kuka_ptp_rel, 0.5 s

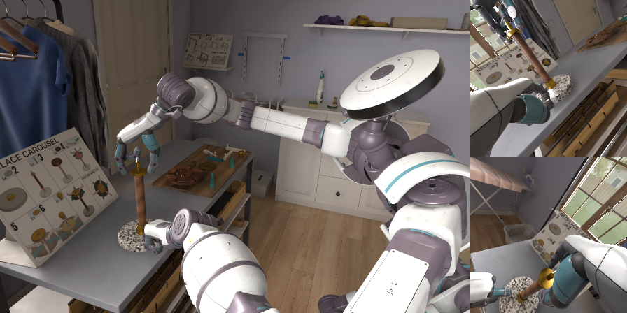R joints 128 34 -71 100 65 -87 51, 815 -39 1056, 1 0 -100, 98 21 1, 33, tips 21 21 153, 21 94 154, 9 55 91. L joints 108 53 -80 118 50 -47 38, 742 69 830, 20 -16 -97, -77 59 -26, 0, tips 45 -96 117, 40 -136 150, 7 -49 81. Torso joints 289. Base. Camera 539 864 1469, 0 -93 -37, -100 -1 4

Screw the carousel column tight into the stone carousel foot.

R: PTP_REL {A1 -0.19, A2 0.15, A3 -0.02, A4 0.35, A5 -0.12, A6 0.03, A7 0.19}
R: GRIP(11.9)
R: SET_thumb({thumb_x 1.1, thumb_y 10.9, thumb_z -0.6})
R: SET_index({index_x 2.1, index_y -11.8, index_z -0.7})
R: SET_middle({middle_x 0.0, middle_y -1.0, middle_z -1.6})
L: SET_index({index_x 0.8, index_y -0.2, index_z -0.8})
